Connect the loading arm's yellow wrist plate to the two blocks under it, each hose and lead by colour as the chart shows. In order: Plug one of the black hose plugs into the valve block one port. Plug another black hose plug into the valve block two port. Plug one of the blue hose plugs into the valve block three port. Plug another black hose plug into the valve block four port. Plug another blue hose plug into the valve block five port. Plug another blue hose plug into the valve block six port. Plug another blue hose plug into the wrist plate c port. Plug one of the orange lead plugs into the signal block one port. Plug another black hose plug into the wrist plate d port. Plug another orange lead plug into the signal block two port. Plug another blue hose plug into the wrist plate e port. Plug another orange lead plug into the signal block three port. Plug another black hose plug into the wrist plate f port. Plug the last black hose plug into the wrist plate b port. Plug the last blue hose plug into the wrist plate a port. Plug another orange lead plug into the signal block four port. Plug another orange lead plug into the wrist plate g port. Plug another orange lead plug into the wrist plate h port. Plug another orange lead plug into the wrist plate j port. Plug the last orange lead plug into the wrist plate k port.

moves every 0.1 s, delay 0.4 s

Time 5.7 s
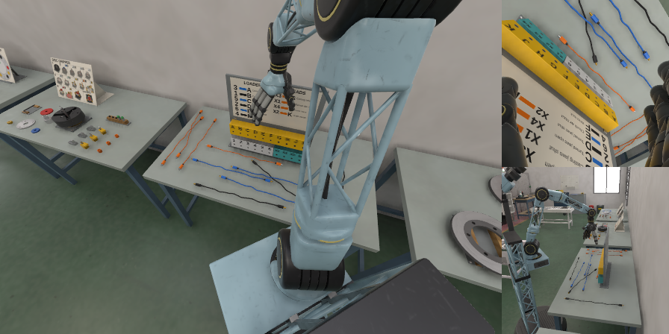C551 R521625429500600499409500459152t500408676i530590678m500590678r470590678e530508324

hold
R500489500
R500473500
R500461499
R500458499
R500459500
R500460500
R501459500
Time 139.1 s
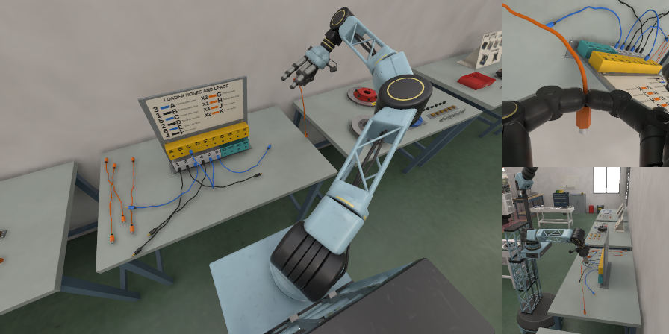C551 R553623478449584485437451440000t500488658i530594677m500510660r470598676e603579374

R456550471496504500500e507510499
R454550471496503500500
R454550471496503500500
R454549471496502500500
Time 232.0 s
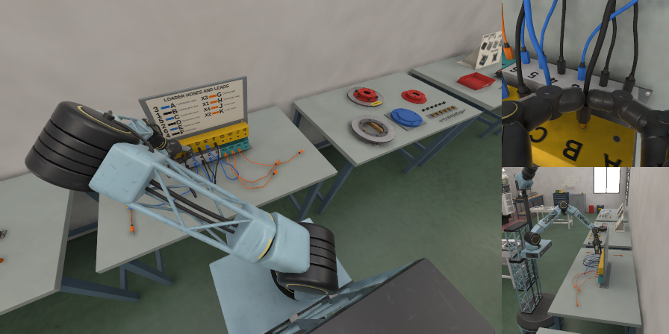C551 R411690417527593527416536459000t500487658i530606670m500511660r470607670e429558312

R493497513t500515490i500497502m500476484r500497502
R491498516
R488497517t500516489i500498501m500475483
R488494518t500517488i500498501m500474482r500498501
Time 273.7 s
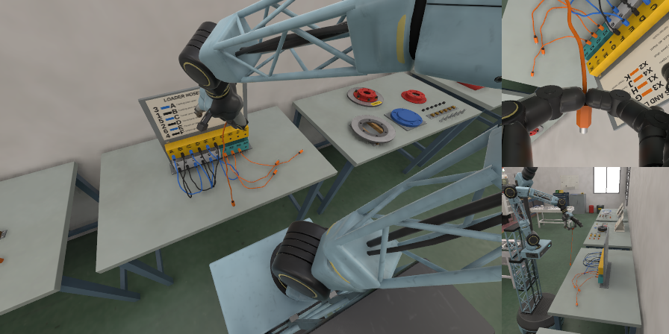C551 R478600383501588547415476548000t500488659i530594677m500509662r470593677e556505274

hold
hold
hold
hold
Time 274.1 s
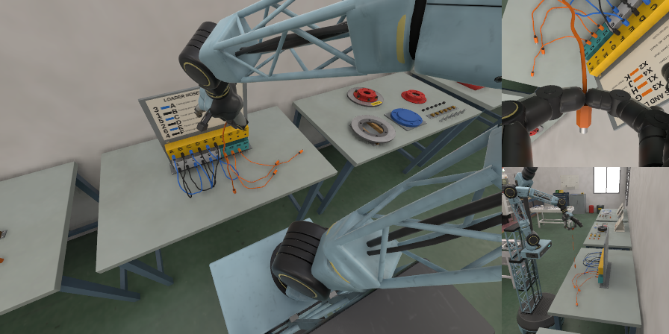C551 R478600383501588547415476548000t500488659i530594677m500509662r470593677e556505274

hold
hold
hold
hold
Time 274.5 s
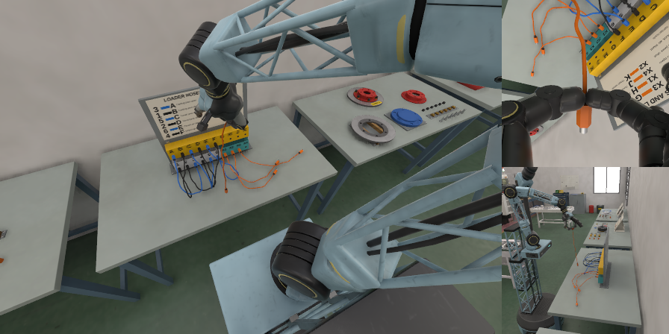C551 R478600383501588547415476548000t500488659i530594677m500509662r470593677e556505274

hold
hold
hold
hold
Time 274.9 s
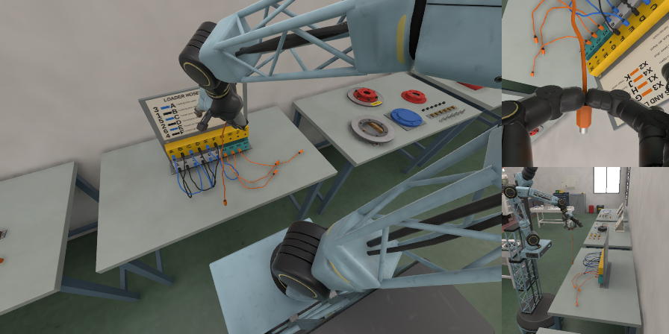C551 R478600383501588547415476548000t500488659i530594677m500509662r470593677e556505274

hold
hold
hold
hold
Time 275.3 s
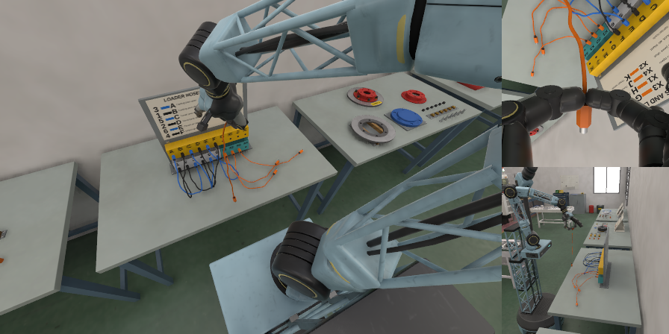C551 R478600383501588547415476548000t500488659i530594677m500509662r470593677e556505274

hold
hold
hold
hold
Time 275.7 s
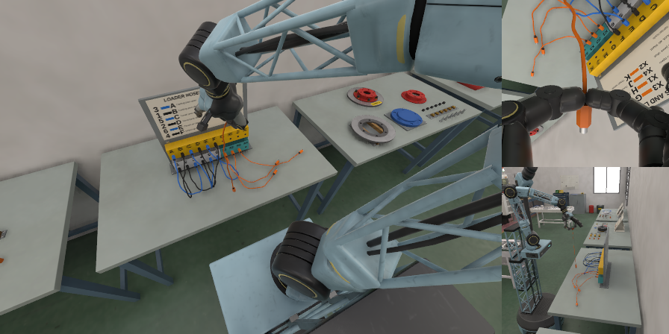C551 R478600383501588547415476548000t500488659i530594677m500509662r470593677e556505274

hold
hold
hold
hold
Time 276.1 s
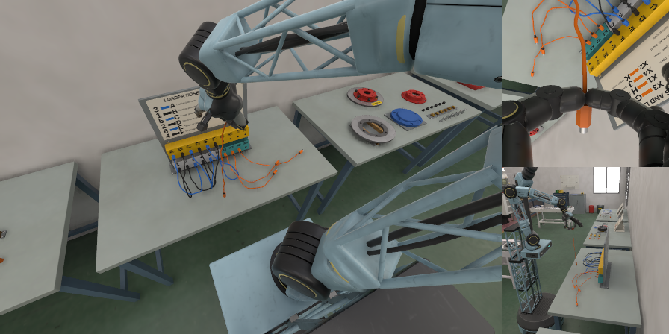C551 R478600383501588547415476548000t500488659i530594677m500509662r470593677e556505274

hold
hold
hold
hold
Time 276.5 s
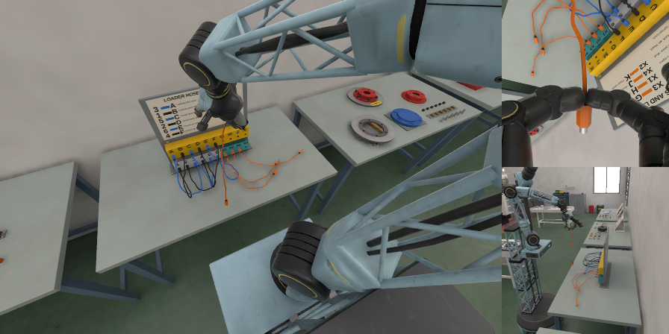C551 R478600383501588547415476548000t500488659i530594677m500509662r470593677e556505274

hold
hold
hold
hold
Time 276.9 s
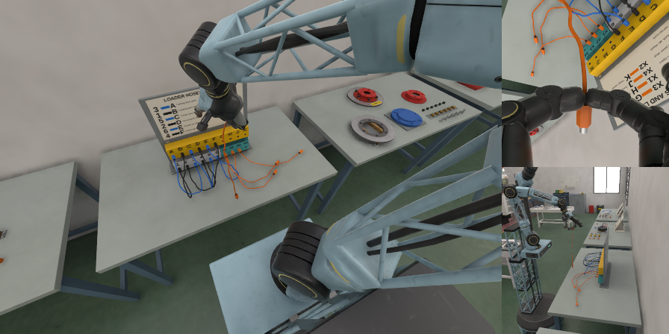C551 R478600383501588547415476548000t500488659i530594677m500509662r470593677e556505274

hold
hold
hold
hold
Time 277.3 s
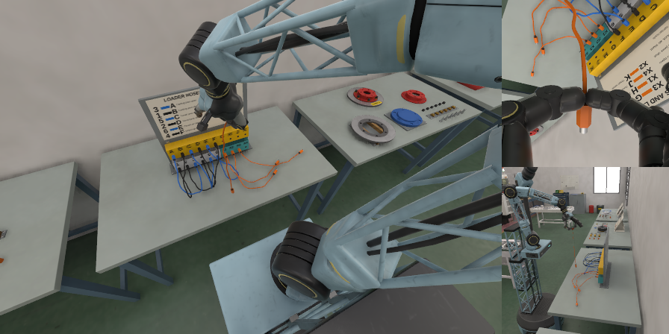C551 R478600383501588547415476548000t500488659i530594677m500509662r470593677e556505274

hold
hold
hold
hold
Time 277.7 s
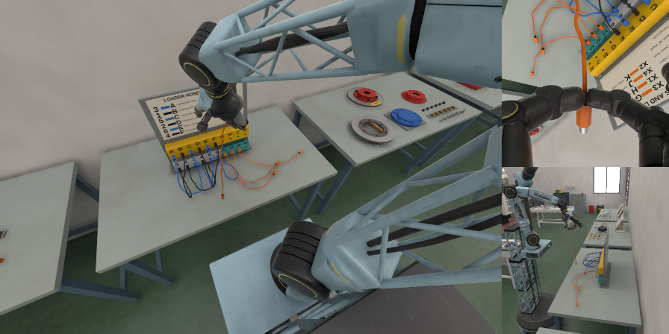C551 R478600383501588547415476548000t500488659i530594677m500509662r470593677e556505274

R511500510496498502500
R522501521493496504500
R532502529492491504500t500512492i500501499m500480487r500501499
R535502531492487503500t500514491m500477485
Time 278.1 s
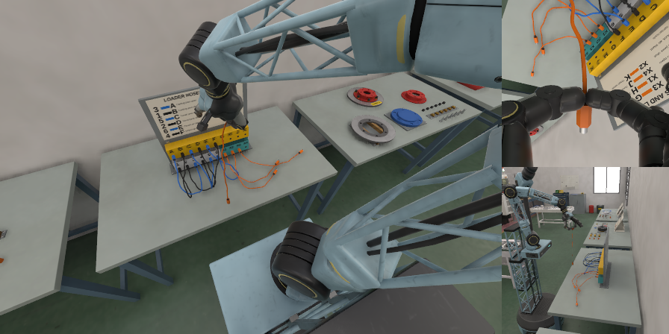C551 R478600383501588547415476548000t500488659i530594677m500509662r470593677e556505274

R537501533494485502500t500517488m500473480
R539502534495485502500t500519487m500470477r500501500
R541502534497485501500t500521484m500467473
R540501533498486500500
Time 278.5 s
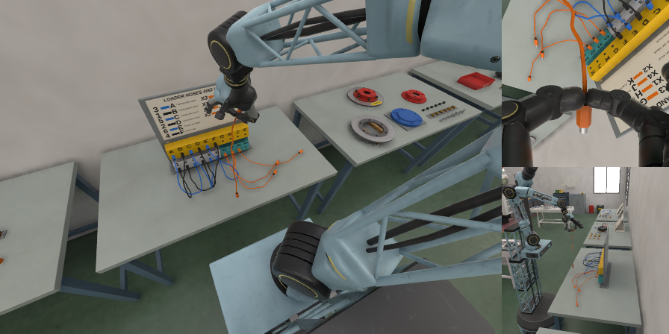C551 R489601393492593537411477540000t500488659i530594676m500509662r470593676e558505277

R539501530500486499500e497499518
R537501528501487499500e498500518
R530501522501490499500e493499514
R521500516501494500500e488498510
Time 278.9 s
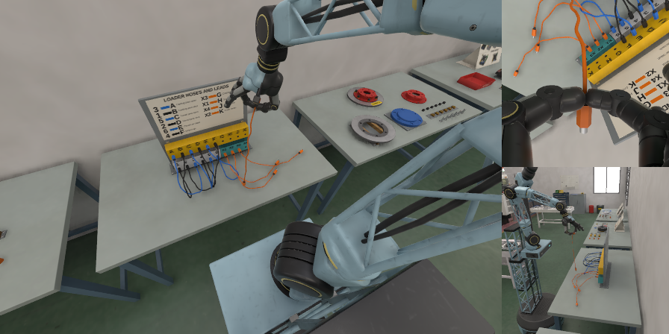C551 R503602405483594529406476523000t500488659i530595676m500510662r470595676e558505282

R512500511501495499500e489498508
R512499511500496499500
R514500511500496499500
R514500512500495500500e490499510
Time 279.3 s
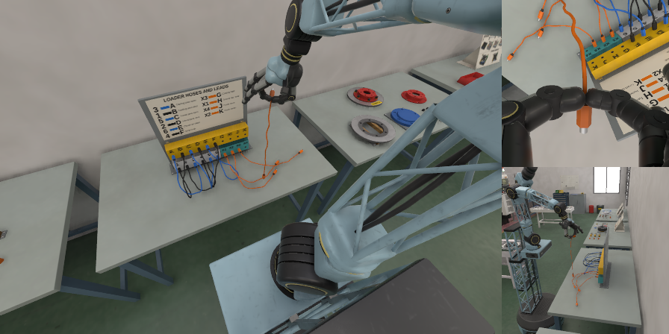C551 R516602415479594525403476507000t500488659i530595676m500510662r470595676e556505289

R513500511501495500500t500519487i500498501m500470477r500498501e493500511
R513499512501495499500t500518488m500471479e504502512
R515500515501495499500t500517488m500472480e518505515
R516501518501494500500t500514491i500496502m500477484r500496501e528508518
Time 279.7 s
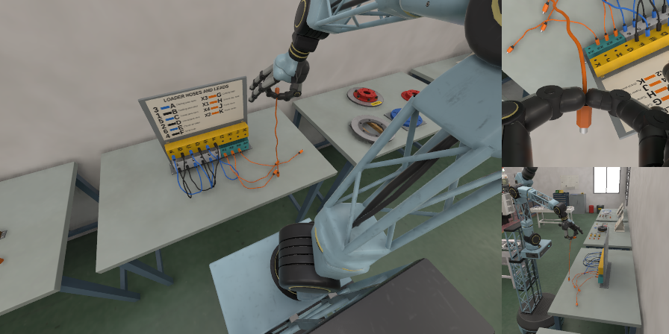C551 R522602420478595524403477500000t500488659i530595676m500510662r470595676e553504293

R516501520502494500500t500511493i500498501m500481488r500498501e531510519
R515501519502494500500t500512492i500500501m500480487r500500499e526510518
R515501518502494500500t500511493i500502499m500481488r500503499e514507518
R513500518502494500500i500502499e502504517
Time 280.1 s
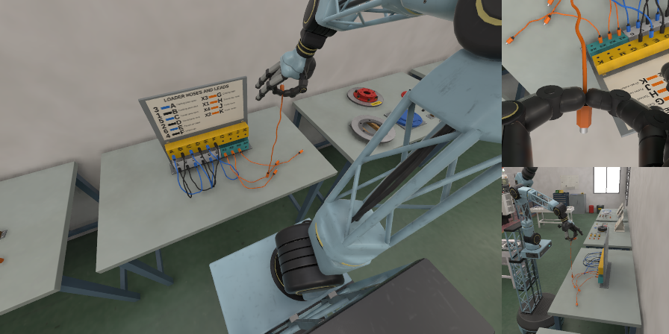C551 R528602426476594523403477492000t500488659i530593677m500510662r470593677e555505298

R511500518502494500500e495502516
R509500517502495500500t500513491i500502499m500478485r500501500e493501516
R510500517502495499500t500511493i500501500m500481488e492501515
R509501516501495499500e490501516
